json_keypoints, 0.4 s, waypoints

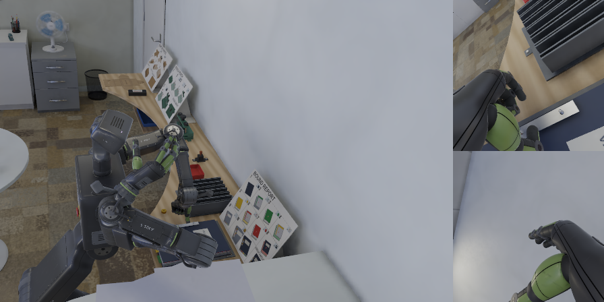R 140 -298 1511, 32 76 56, 75 -56 34, 96, tips 15 -12 123, 21 106 124, 4 106 125, -13 107 122, -28 104 102. L 380 111 863, 5 -6 -100, 6 -100 6, 26, tips 16 -19 107, 16 -75 108, 6 -44 74, -10 -40 66, -21 -39 59. Base. Camera -91 -1352 2117, 35 80 -50, 93 -34 10
{"right": {"points": [101.3, -389.5, 1444.1, 95.8, -265.2, 1491.8, 183.3, -330.5, 1531.1], "thumb": [15.0, -12.0, 123.1], "index": [21.1, 105.6, 124.2], "middle": [4.0, 106.3, 125.3], "ring": [-12.5, 106.7, 121.6], "little": [-28.1, 104.4, 102.2]}, "left": {"points": [373.6, 118.3, 982.8, 381.4, 88.6, 864.6, 378.8, 133.9, 861.8], "thumb": [15.9, -18.8, 106.9], "index": [16.2, -75.1, 108.0], "middle": [6.3, -43.6, 73.8], "ring": [-9.5, -40.0, 65.8], "little": [-21.1, -39.3, 59.5]}, "base": [0.0, 0.0, 0.000]}

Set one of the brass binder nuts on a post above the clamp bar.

{"right": {"points": [101.6, -390.1, 1444.0, 96.1, -265.7, 1491.7, 183.6, -330.9, 1531.0]}, "left": {"points": [373.8, 117.8, 982.5, 381.8, 85.1, 864.5, 378.8, 136.7, 861.3], "thumb": [16.9, -13.8, 114.8], "index": [16.2, -83.1, 118.0], "middle": [5.3, -44.6, 85.8], "little": [-20.9, -39.3, 59.7]}, "base": [-0.2, 0.0, 0.000]}
